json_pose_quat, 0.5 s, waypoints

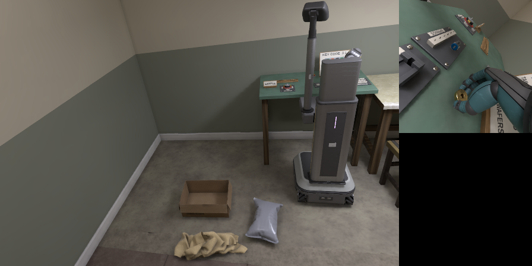R 507 -142 13, 0 -1 -100, 10 99 -1, 21, tips 13 23 104, 20 56 105, 5 57 105. Base. Camera -1815 417 948, 81 27 -52, 22 -96 -16
{"arm": {"position": [0.507, -0.142, 0.013], "rotation": [0.001, 0.052, 0.999, -0.003], "gripper": 0.021, "thumb": [0.013, 0.023, 0.104], "index": [0.020, 0.056, 0.105], "middle": [0.005, 0.057, 0.105]}, "base": [0.000, 0.000, 0.000]}

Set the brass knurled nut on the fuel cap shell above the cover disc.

{"arm": {"position": [0.506, -0.136, 0.032], "rotation": [0.001, 0.052, 0.999, 0.002], "gripper": 0.007, "thumb": [0.014, 0.035, 0.101], "index": [0.019, 0.049, 0.103], "middle": [0.005, 0.050, 0.103]}, "base": [0.001, 0.000, 0.000]}
